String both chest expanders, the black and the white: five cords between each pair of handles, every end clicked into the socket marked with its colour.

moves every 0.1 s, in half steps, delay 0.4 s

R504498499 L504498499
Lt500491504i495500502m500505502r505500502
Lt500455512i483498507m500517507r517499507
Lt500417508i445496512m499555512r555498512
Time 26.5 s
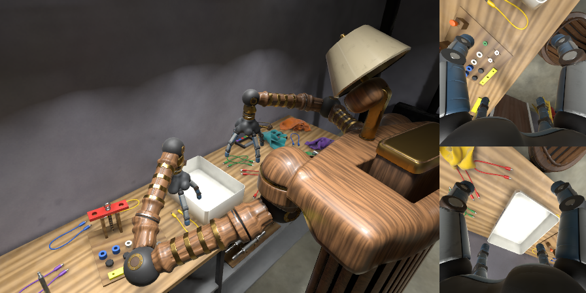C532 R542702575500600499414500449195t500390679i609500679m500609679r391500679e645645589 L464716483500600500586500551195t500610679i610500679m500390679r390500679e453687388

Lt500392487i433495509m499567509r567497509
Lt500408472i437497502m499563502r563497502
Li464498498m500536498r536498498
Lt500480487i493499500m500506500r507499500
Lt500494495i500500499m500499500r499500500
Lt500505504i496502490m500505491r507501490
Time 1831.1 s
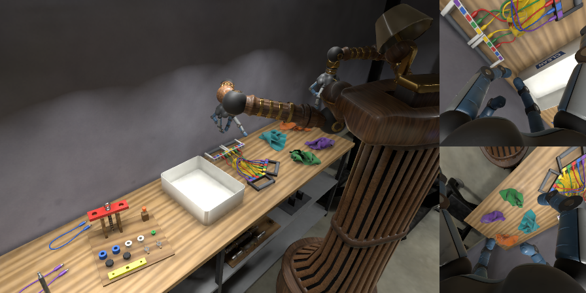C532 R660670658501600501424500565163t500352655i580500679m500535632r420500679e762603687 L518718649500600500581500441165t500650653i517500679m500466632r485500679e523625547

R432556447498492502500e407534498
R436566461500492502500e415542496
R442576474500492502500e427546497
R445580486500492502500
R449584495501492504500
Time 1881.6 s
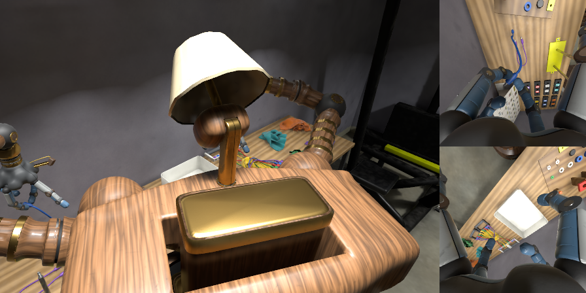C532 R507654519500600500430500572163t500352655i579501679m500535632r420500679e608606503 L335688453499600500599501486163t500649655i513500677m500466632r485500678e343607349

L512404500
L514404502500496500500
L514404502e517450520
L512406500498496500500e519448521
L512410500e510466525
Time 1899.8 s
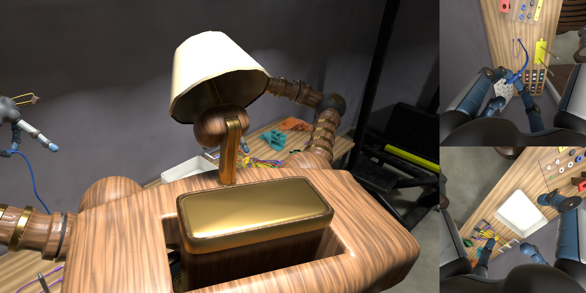C532 R507654518500600500430500572163t500352655i579501679m500535632r420500679e608606503 L339632451500600500600500494163t500649655i514501677m500466632r485499678e349591351

hold
hold
hold
hold
hold
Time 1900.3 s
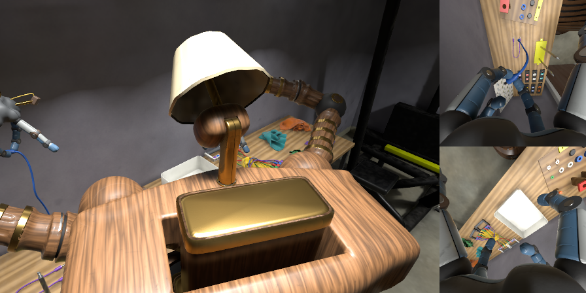C532 R507654518500600500430500572163t500352655i579501679m500535632r420500679e608606503 L339632451500600500600500494163t500649655i514501677m500466632r485499678e349591351

hold
B501499500
B502496500
B504492500
B506487500
B508483500
B511479500
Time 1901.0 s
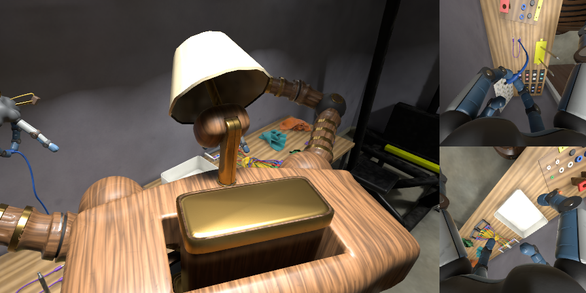C532 R507654518500600500430500572163t500352655i579501679m500535632r420500679e608606504 L339632451500600500600500494163t500649655i514501677m500466632r485499678e349591351

B513475500
B514471500
B516468500
B518464500
B520460499
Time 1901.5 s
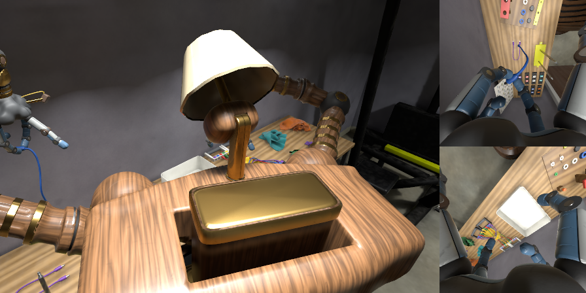C532 R515654525500600500430500572163t500352655i579501679m500535632r420500679e617606512 L347632458500600500600500493163t500649655i514501677m500466632r485499678e358591359

B521457499
B523454500
B524451500
B526449500
B527446499
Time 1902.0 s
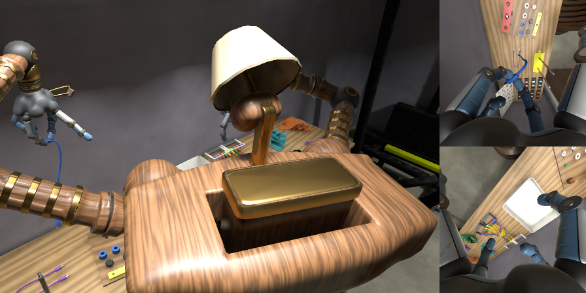C532 R529654538500600500430500572163t500352655i579501679m500535632r420500679e630606524 L361632471500600500600500493163t500649655i514501677m500466632r485499678e371591371

B528444499
B529442500
B530440500
B531438499
B532437499
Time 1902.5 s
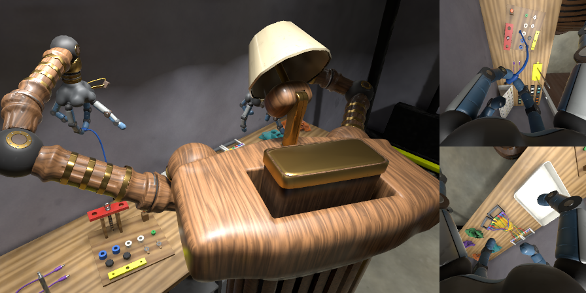C532 R552654560500600500431500572163t500352655i579501679m500535632r420500679e653606544 L384632492500600500600500493163t500649655i514501677m500466632r485499678e394591393

L504498499 B532436500
B532435500
B532434499
B533434499
B533434500
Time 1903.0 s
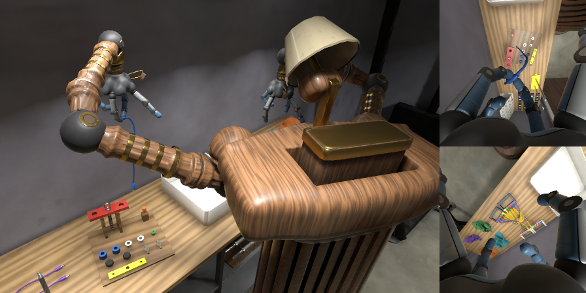C532 R580654585500600500431500572163t500352655i579501679m500535632r420500679e681606570 L412632518500600500600500493163t500649655i514501677m500466632r485499678e422591419

B533435500
B532435500
B532436499
B531437499
B531439500
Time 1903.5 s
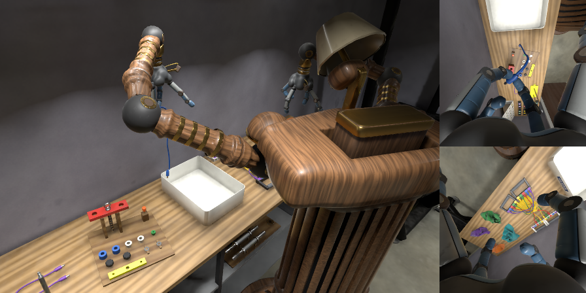C532 R610654613500600500431500572163t500352655i579501679m500535632r420500679e711606597 L442632546500600500600500493163t500649655i514501677m500466632r485499678e452591446

B530440500
B529442499
B528444499
B527446500
B526448500
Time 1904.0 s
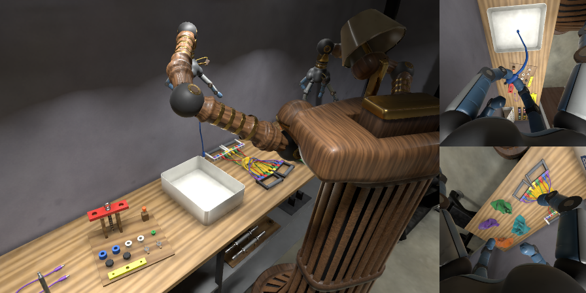C532 R640654640500600500431500572163t500352655i579501679m500535632r420500679e741606624 L472632573500600500600500493163t500649655i514501677m500466632r485499678e481591473

B524451500
B523454500
B521458500
B519461499
B518464499
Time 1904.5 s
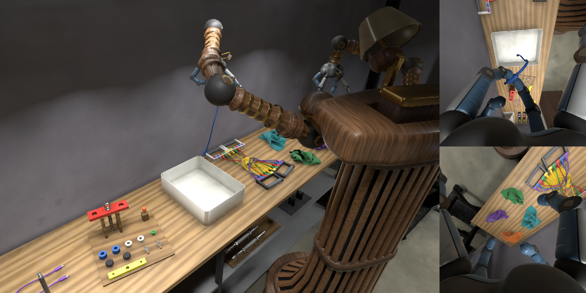C532 R666654663500600500431500572163t500352655i579501679m500535632r420500679e767606647 L497632597500600500600500493163t500649655i514501677m500466632r485499678e507591497

B516468500
B514472500
B512475500
L501498496502500500500 B511479500
L501498496 B509484500
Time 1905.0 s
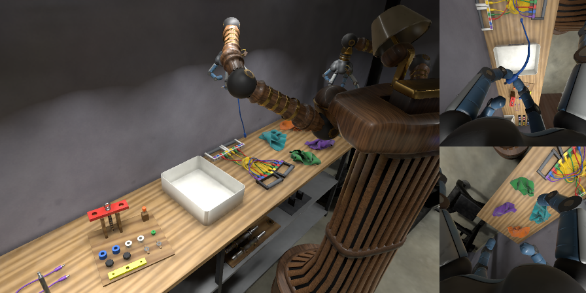C532 R685654680500600500431500572163t500352655i579501679m500535632r420500679e786606664 L517632614500600500600500492163t500649655i514501677m500466632r485499678e526591514

B506488500
B504492500
B502496500
hold
hold
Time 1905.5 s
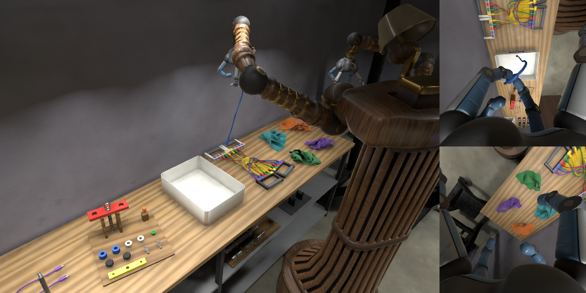C532 R696654690499600500431500572163t500352655i579501679m500535632r420500679e797606674 L528632624500600500600500492163t500649655i514501677m500466632r485499678e536591523

hold
hold
hold
hold
hold
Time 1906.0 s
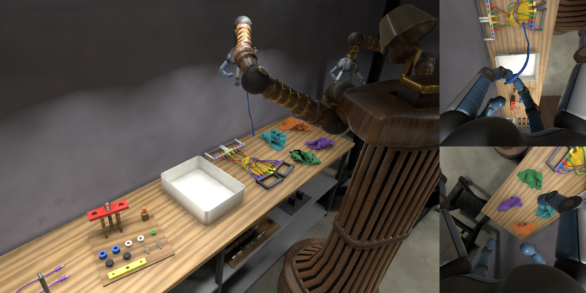C532 R697654691500600500431500572163t500352655i579501679m500535632r420500679e798606676 L529632625500600501600500493163t500649655i514501677m500466632r485499678e538591525

hold
hold
hold
hold
hold
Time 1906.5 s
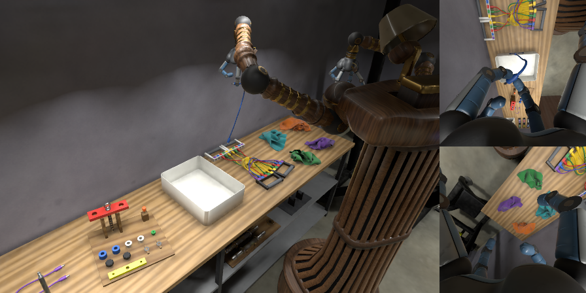C532 R697654692500600500431500572163t500352655i579501679m500535632r420500679e798606675 L529632626500600501600500492163t500649655i514501677m500466632r485499678e538591525

hold
hold
hold
hold
hold
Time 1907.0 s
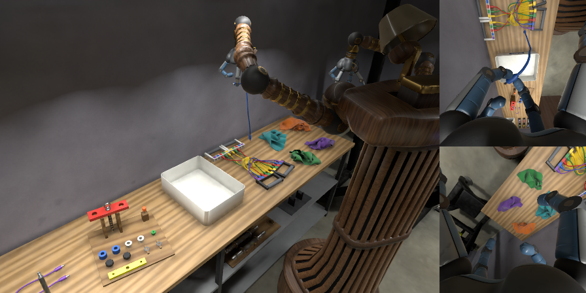C532 R697654691500600500431500572163t500352655i579501679m500535632r420500679e798606676 L529632626500600501600500493163t500649655i514501677m500466632r485499678e538591525

hold
hold
hold
hold
hold
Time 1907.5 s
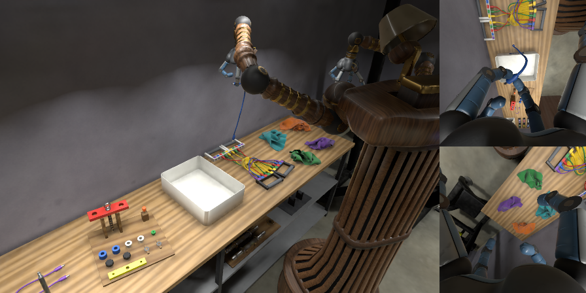C532 R697654691500600500431500572163t500352655i579501679m500535632r420500679e798606676 L529632626500600501600500493163t500649655i514501677m500466632r485499678e538591525

hold
hold
hold
hold
hold
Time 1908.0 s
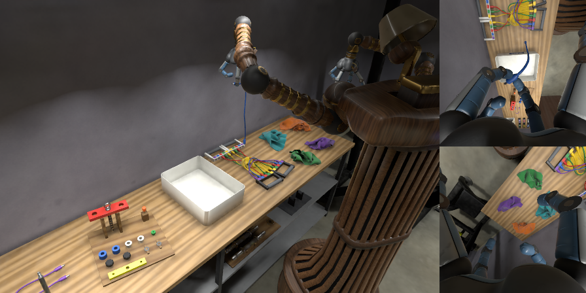C532 R697654691500600500431500572163t500352655i579501679m500535632r420500679e798606676 L529632626500600501600500493163t500649655i514501677m500466632r485499678e538591525

hold
hold
hold
hold
hold
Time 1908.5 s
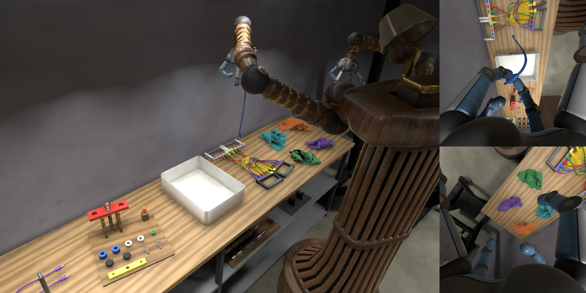C532 R697654691500600500431500572163t500352655i579501679m500535632r420500679e798606676 L529632626500600501600500493163t500649655i514501677m500466632r485499678e538591525

hold
hold
hold
hold
hold
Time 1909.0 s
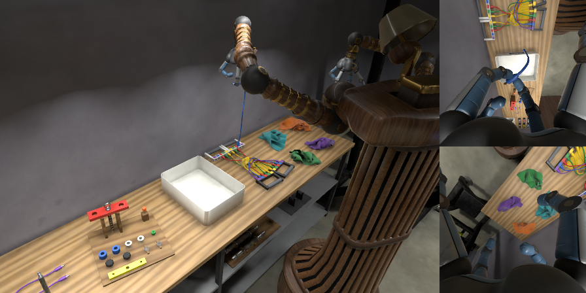C532 R697654691500600500431500572163t500352655i579501679m500535632r420500679e798606676 L529632626500600501600500493163t500649655i514501677m500466632r485499678e538591525

hold
hold
hold
hold
hold
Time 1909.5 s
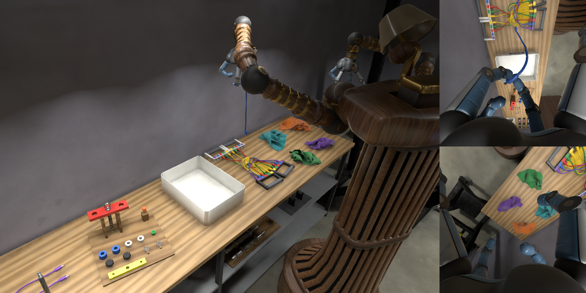C532 R697654691500600500431500572163t500352655i579501679m500535632r420500679e798606676 L529632626500600501600500493163t500649655i514501677m500466632r485499678e538591525

hold
hold
hold
hold
hold
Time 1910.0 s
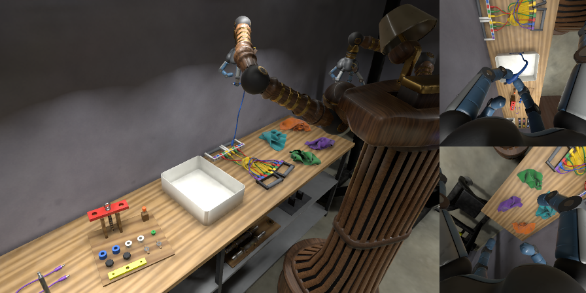C532 R697654691500600500431500572163t500352655i579501679m500535632r420500679e798606676 L529632626500600501600500493163t500649655i514501677m500466632r485499678e538591525

hold
hold
hold
hold
hold
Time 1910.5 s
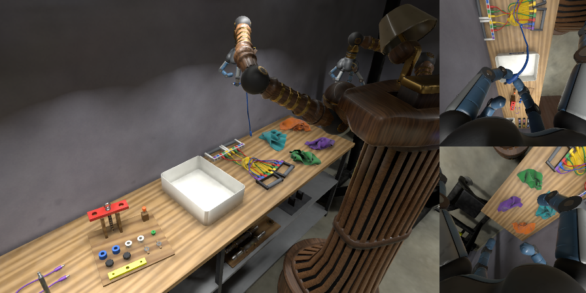C532 R697654691500600500431500572163t500352655i579501679m500535632r420500679e798606676 L529632626500600501600500493163t500649655i514501677m500466632r485499678e538591525

hold
hold
hold
hold
hold
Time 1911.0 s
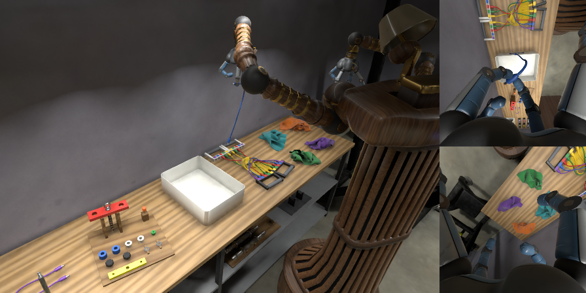C532 R697654691500600500431500572163t500352655i579501679m500535632r420500679e798606676 L529632626500600501600500493163t500649655i514501677m500466632r485499678e538591525

hold
hold
L511502508
L521508521
L534516541
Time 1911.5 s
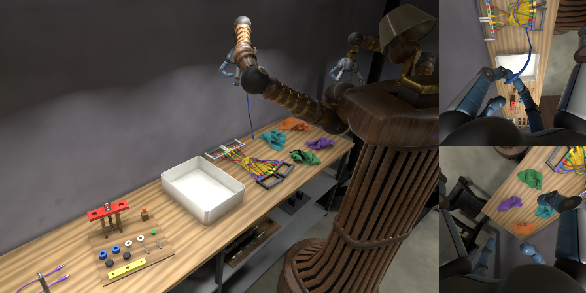C532 R697654691500600500431500572163t500352655i579501679m500535632r420500679e798606676 L529632626500600501600500492163t500649655i514501677m500466632r485499678e538591525

L548522562500498500500
L558528576e493494574
L565534583500498500500e496494581
L567534585e489514593
L567534585502498500500e483540602
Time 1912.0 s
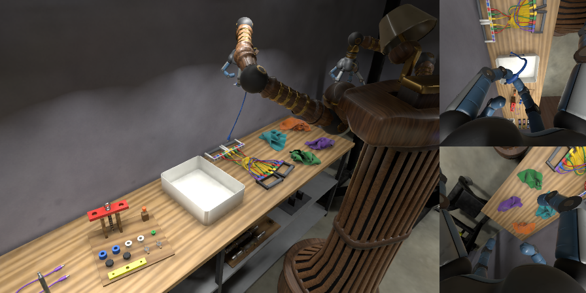C532 R697654691500600500431500572163t500352655i579501679m500535632r420500679e798606676 L533634631500600500600500493163t500649655i514501677m500466632r485499678e537592530

L565536583502496500500e491536600
L565538581e502520595
L564542575e507514588
L565550567502498502500
L562556562
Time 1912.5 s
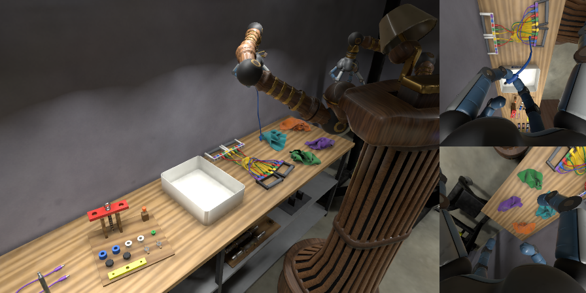C532 R697654692500600500431500572163t500352655i579501679m500535632r420500679e798606676 L549644654500600499600500495163t500649655i514501677m500466632r485499678e534594553

L561558560
L559562558e515528575
L557564554502500500500e517528572
L549566547e513534563
L540570537e510540553
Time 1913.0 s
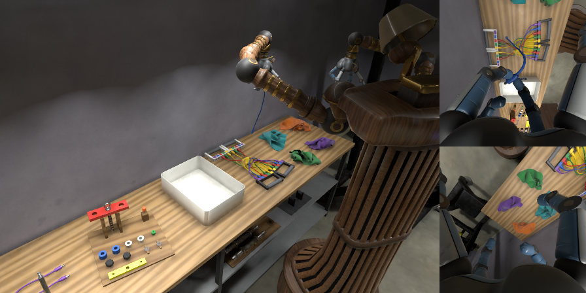C532 R697654692500600500431500572163t500352655i579501679m500535632r420500679e798606675 L566658675500600499600500498163t500649655i514501677m500466632r485499678e536599576

L526574522504498499500e503540536
L514576510
L502576502502500500500
L500578498
L495578497e493544509
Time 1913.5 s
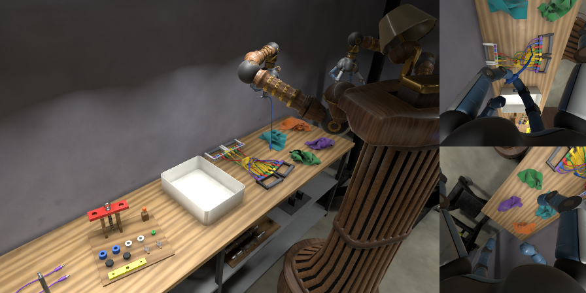C532 R698654692500600500431500572163t500352655i579501679m500535632r420500679e798606675 L580677690499600499600501498163t500649655i514501677m500466632r485499678e540607594

L487578494e492540503
L478576491e490544498
L470576488e486546490
L463574483e486546486
L461574484e488546488
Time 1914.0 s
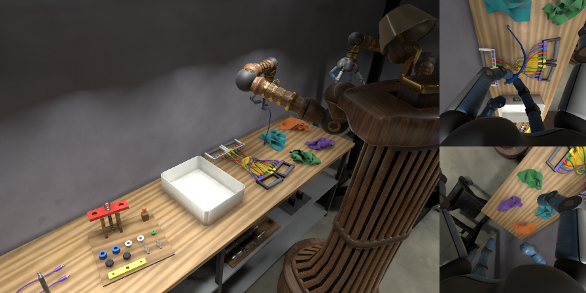C532 R697654692500600500431500572163t500352655i579501679m500535632r420500679e799606675 L581699692500600499600500498163t500649655i514501677m500466632r485499678e538619597

L459574484e490544489
L459572482502502500500
L456566476500506500500
L451562471500512502500
L444556466502518502500e487528470
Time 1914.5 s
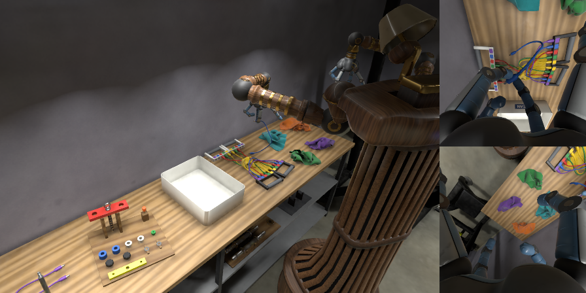C532 R697654691500600500431500572163t500352655i579501679m500535632r420500679e799606675 L573721689500600500600500498163t500649655i514501677m500466632r485499678e534630593

L444550462502520500500
L441546458500522500500
L441546458500524502500
L442546460500524502500e491522469
L442548460500522500500e494522471
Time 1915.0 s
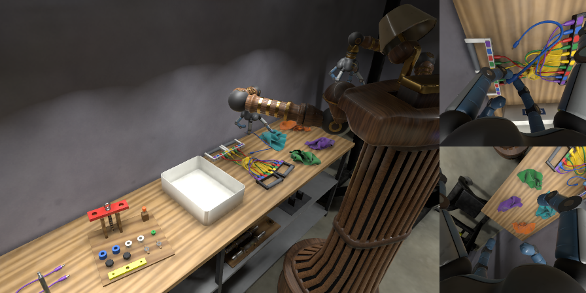C532 R697654692500600500431500572163t500352655i579501679m500535632r420500679e799606675 L559740682500600500599500489163t500649655i514501677m500466632r485499678e530641585

L442546460500522500500e494524471
L446542462500524502500
L450540463500526502500
L455534466500526500500
L459534466500526500500
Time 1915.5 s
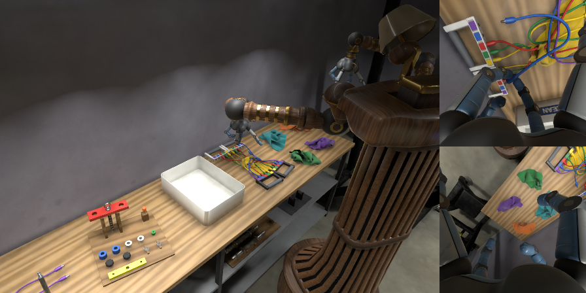C532 R697654692500600500431500572163t500352655i579501679m500535632r420500679e798606675 L542754671500600500595500467163t500649655i514501677m500466632r485499678e527647574

L461532469500526502500e500514486
L470524474500522502500
L481514483500516502500
L493506491500508500500
L497500496
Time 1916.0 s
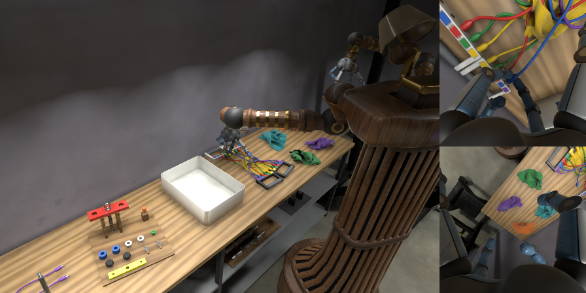C532 R697654691500600500431500572163t500352655i579501679m500535632r420500679e798607675 L528765661501600500583499445163t500649655i514501677m500466632r485499678e526654565

hold
hold
hold
hold
hold
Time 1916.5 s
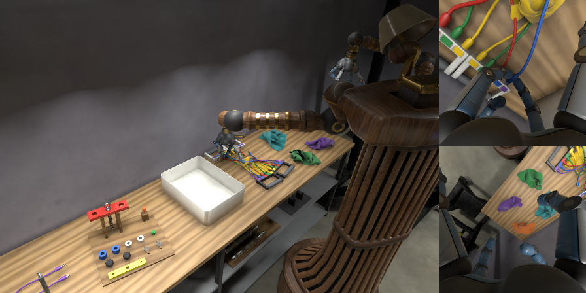C532 R697654692500600500431500572163t500352655i579501679m500535632r420500679e799606675 L523770658500600500575500434163t500649655i514501677m500466632r485499678e525655562

L503506493
L502518488500502502500
L501530482
L501536478500502500500
L501534482e503516504
L502526490e503512506
L503518495
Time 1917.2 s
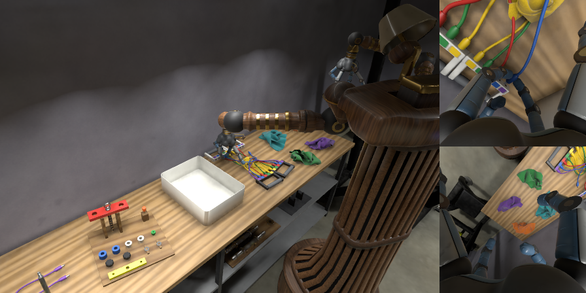C532 R697654692500600500431500572163t500352655i579501679m500535632r420500679e798606675 L522772656500600500575500434163t500649655i514501677m500466632r485499678e526657561

L502512498
L502506498
hold
hold
hold
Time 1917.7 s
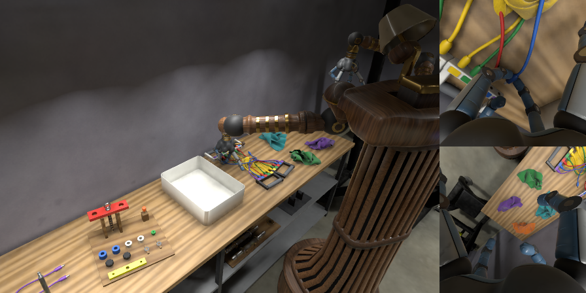C532 R697654692500600500431500572163t500352655i579501679m500535632r420500679e799606675 L522781653500600500575500434163t500649655i514501677m500466632r485499678e526662560

Li508500500r492500500
hold
Li508500500r492500500
Li508500500
Li502500501r500500501
Li499500502r503500501
